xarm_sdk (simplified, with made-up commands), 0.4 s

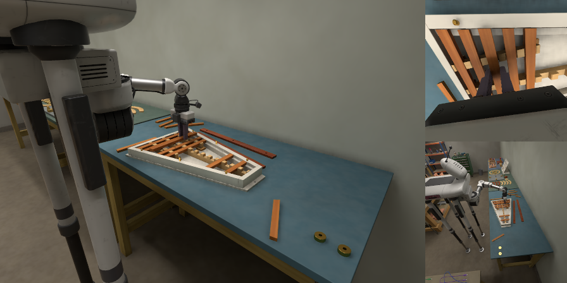R 649 185 60, 0 1 -100, 1 -100 -1, 18. Base. Camera -29 -609 468, 68 62 -39, 67 -74 -1
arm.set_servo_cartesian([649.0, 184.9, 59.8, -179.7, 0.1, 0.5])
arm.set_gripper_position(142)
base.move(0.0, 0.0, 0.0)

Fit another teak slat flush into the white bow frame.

arm.set_servo_cartesian([648.9, 184.5, 46.5, -179.6, 0.1, 0.5])
arm.set_gripper_position(3)
base.move(-0.1, 0.1, 0.0)
